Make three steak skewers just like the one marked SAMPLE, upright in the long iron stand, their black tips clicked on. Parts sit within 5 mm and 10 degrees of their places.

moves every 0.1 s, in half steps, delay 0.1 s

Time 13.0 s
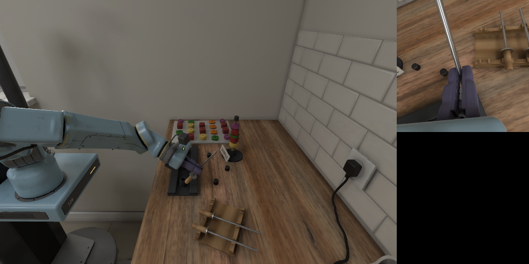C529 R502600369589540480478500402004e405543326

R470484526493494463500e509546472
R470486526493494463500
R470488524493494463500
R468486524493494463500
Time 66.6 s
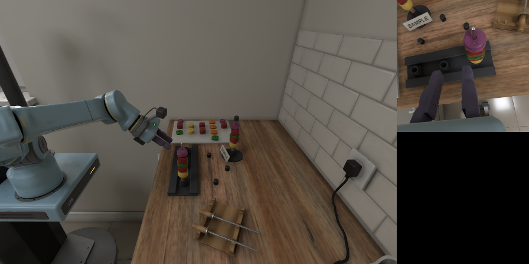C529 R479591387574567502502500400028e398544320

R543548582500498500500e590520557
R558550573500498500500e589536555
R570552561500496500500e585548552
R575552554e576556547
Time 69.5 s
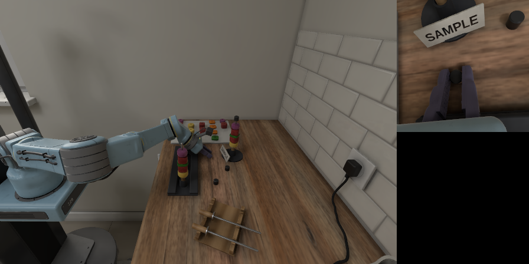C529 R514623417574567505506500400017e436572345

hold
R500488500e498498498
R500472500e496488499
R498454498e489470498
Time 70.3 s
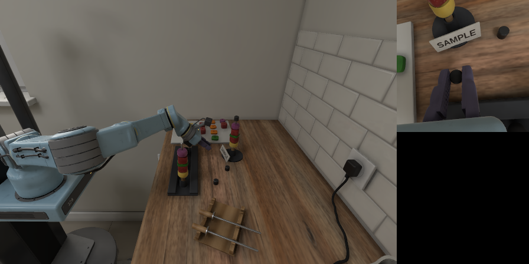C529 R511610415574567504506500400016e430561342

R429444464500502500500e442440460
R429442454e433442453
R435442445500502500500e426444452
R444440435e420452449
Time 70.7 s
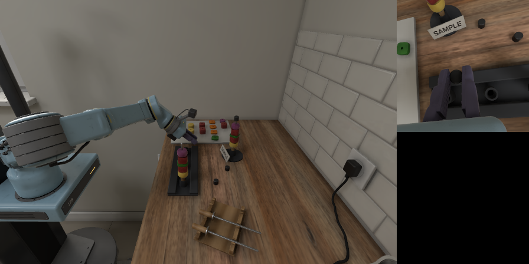C529 R496598406575567504505500400016e416548332

R454442425500504502500e417464448
R467444417e419476447
R475444415500502500500e422486449
R481448416500502500500e429494456
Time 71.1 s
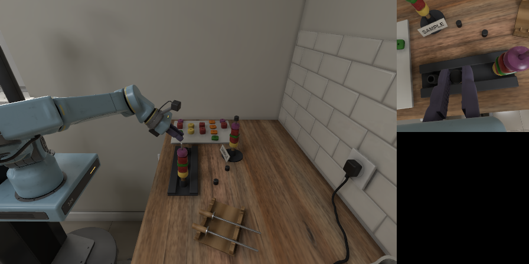C529 R487587392574567502503500400016e402543324

R485456428e439498464
R488468447500502500500e457498475
R492482469e475500486
R498492486
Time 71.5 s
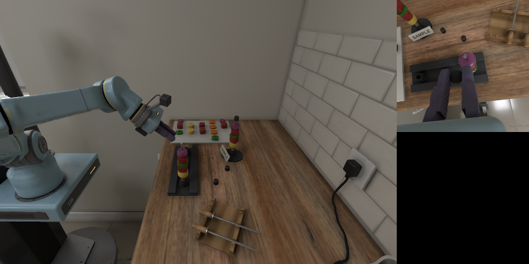C529 R483576376574567501501500400016e388542315

hold
hold
hold
R514502499
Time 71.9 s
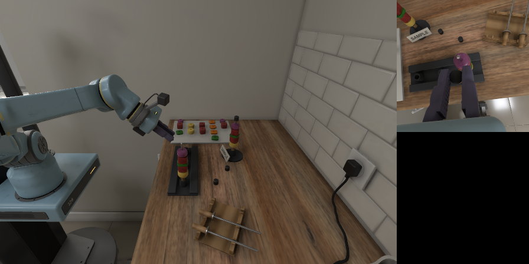C529 R482576375574567501501500400016e387542315

R526504499
R536508500
R536508500e531518505
R524512500
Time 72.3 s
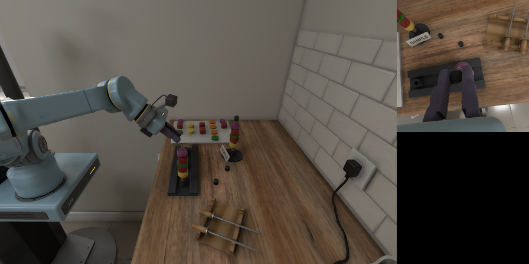C529 R489577375574567501501500400016e393544317

R510516500
R500514500
R500514500
R500514500
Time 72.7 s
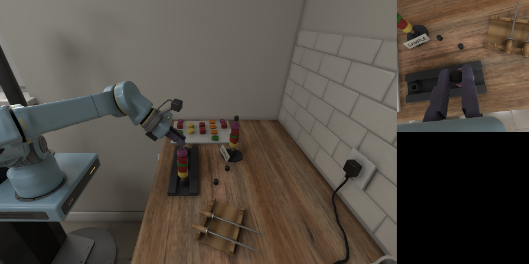C529 R491580375574567501501500400016e394546316

R500512500
R500508500
hold
hold
R500502500
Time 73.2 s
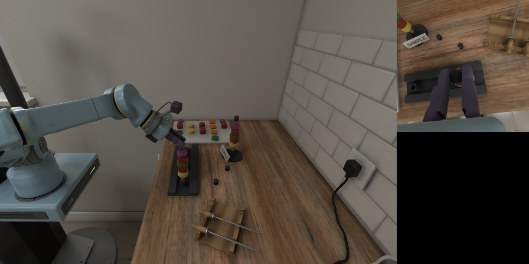C529 R491581375575566501501501400016e394547316

R500498500
R502494500e502500502
R500490500e502500502
R500490500
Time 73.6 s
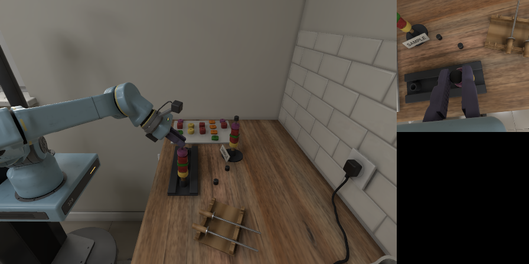C529 R491580375574567501501501400016e394547316

hold
hold
hold
R500504500
R500506500
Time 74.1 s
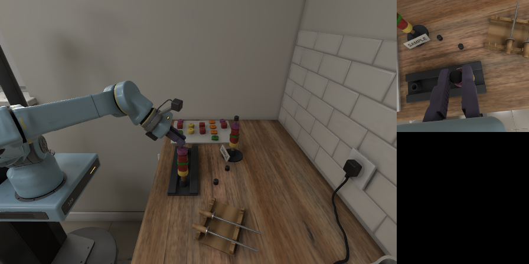C529 R491580375574567501501500400016e394546316

R500508500
R498506500500500500511
hold
R500500500
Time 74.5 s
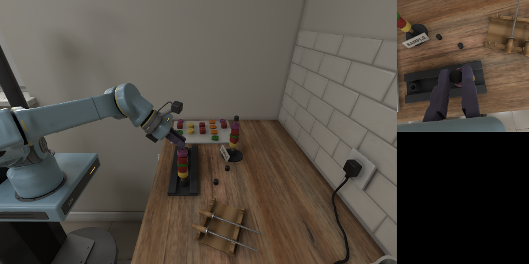C529 R491581375574567501501501400023e394547316

hold
R500500498
R489496496
R481488493
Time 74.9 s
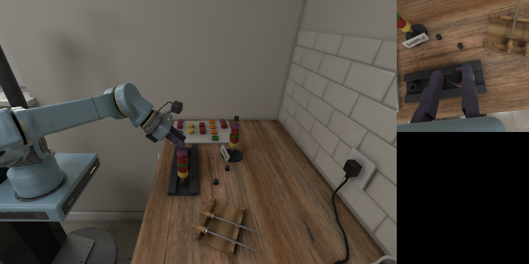C529 R490581374574567501501500400028e393546316

R474476492
R474468490501502504497e471478499
R487470486499504508500e485480507
R508480476500506512497
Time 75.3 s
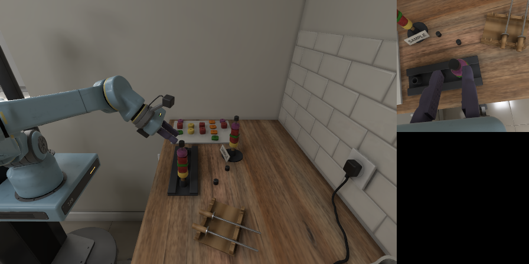C529 R485576373573568501500501400026e389543315

R530492464502510520500
R542502454501514526500
R552520448501516528500e550504528
R553536446503518530500e559520524
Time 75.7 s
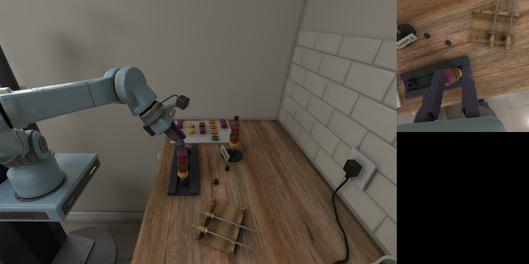C529 R494575363559581494490500400025e395541321

R553554444504518532500e563530523
R552564448503516530500e565538523
R550570448505516528500e567544522
R550570448507516527500e568550526
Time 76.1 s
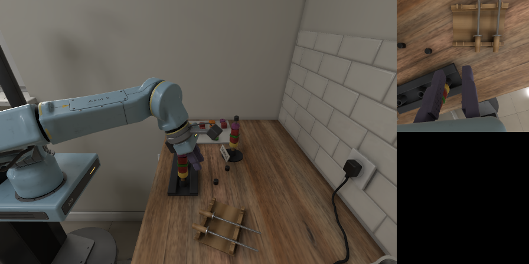C529 R505589350538592492477500403025e409549326

R548568451507516527500e567554533
R546566453507516525500e572560540
R542558460506514523500
R536550465506512519500
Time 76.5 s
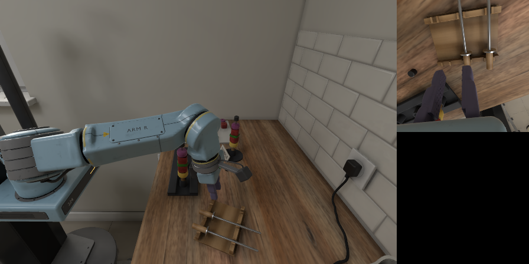C529 R515603340518598494466500406025e425561334

R528536473504510513500
R517526481504506509500
R508514490501502506500
R504504497500502502500
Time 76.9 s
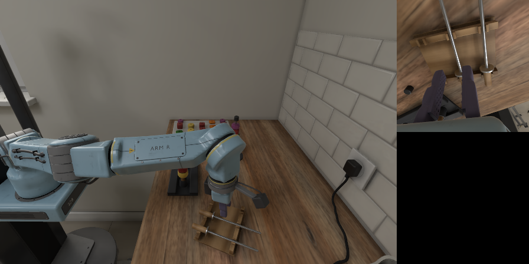C529 R519609336509599496462500408025e433569342

R502500500
hold
hold
R500506500
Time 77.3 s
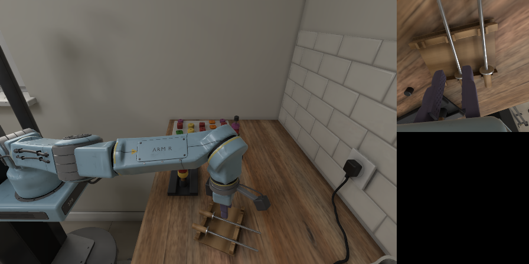C529 R520609336510599496461500408025e434569343

R500514502
R501526504
R501536504
R503540506
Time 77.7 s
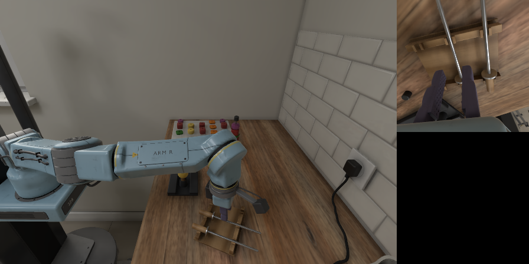C529 R520614336509599496461500408025e433571341

R503532506
R503524508
R503520504
R501514504
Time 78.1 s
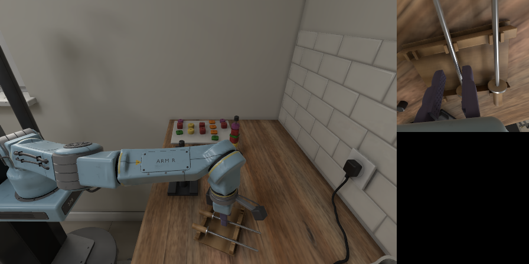C529 R520620338510599496461500408025e434574340

hold
hold
R500500500500500500475
hold
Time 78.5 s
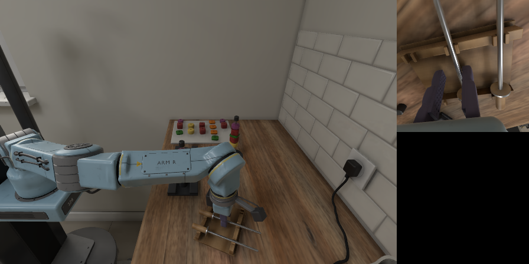C529 R520621338510599496461500408024e434574340

hold
hold
hold
hold
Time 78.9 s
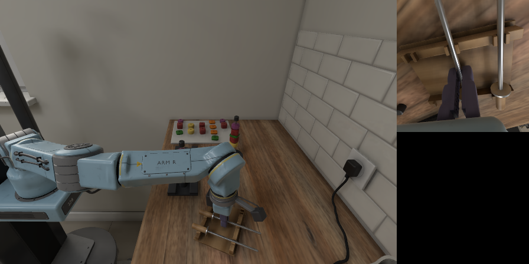C529 R520621338509599496461500408004e434574340

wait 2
R500486500
R500472500
R500454502
R501446504500498498500
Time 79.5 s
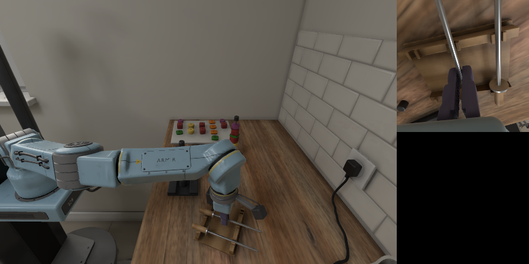C529 R520617338510599496461500408004e434571342

R501450516497498492500
R501464530494498487500e481470483
R505472550490496479500e471468475
R506474566489496472500
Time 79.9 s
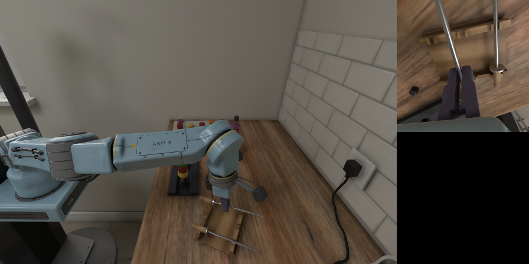C529 R521607343517598493462500407004e430564339

R505472574488494468500
R504474577490492467500
R504474579490494465500e479466496
R504472579490494465500
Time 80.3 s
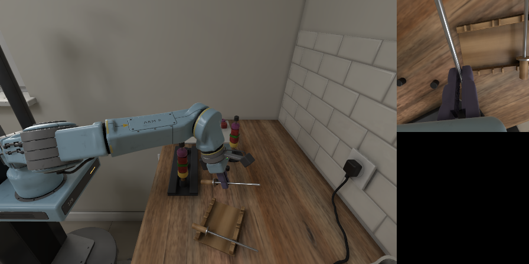C529 R522602359540590486467500406004e424555337

R506470580490492465500
R506470580490494465500e496468521
R504472579490494467500e500474524
R502472577490494467500e503476528
